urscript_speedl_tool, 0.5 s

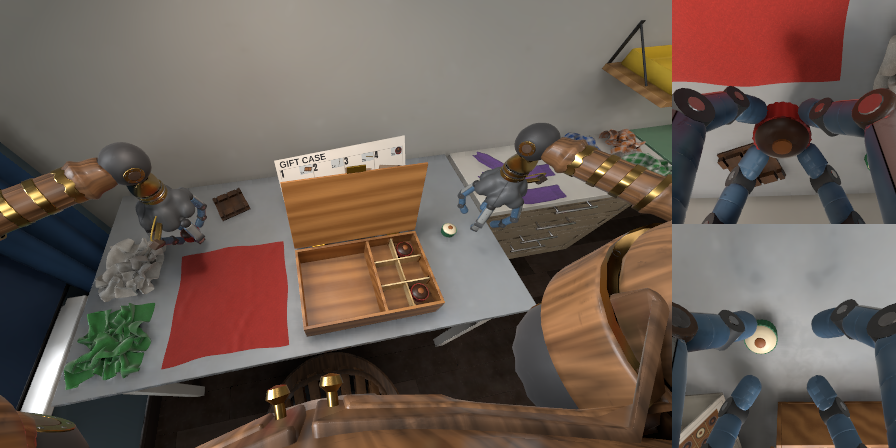R 450 670 484, 0 100 0, -57 0 -82, 70, tips 0 -45 179, 45 0 179, 0 45 179, -45 0 179. L -423 641 407, -5 100 8, -56 4 -83, 44, tips 0 30 179, 33 0 179, 0 -33 178, -31 0 179. Base. Camera 809, 0 83 56, 100 0 0

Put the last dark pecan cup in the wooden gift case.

speedl(in_tool([0.000, 0.000, 0.000, 0.00, 0.00, 0.00]), a=5) # right
rq_move(164) # right
set_thumb([0.000, 0.000, 0.000]) # right
set_index([0.000, 0.000, 0.000]) # right
set_middle([0.000, 0.000, 0.000]) # right
set_ring([0.000, 0.000, 0.000]) # right
speedl(in_tool([0.189, 0.000, -0.015, 0.00, -0.01, 0.01]), a=5) # left
rq_move(217) # left
set_thumb([0.000, 0.000, 0.000]) # left
set_index([0.000, 0.000, 0.000]) # left
set_middle([0.000, 0.000, 0.000]) # left
set_ring([0.000, 0.000, 0.000]) # left
set_base([0.000, 0.000, 0.000])
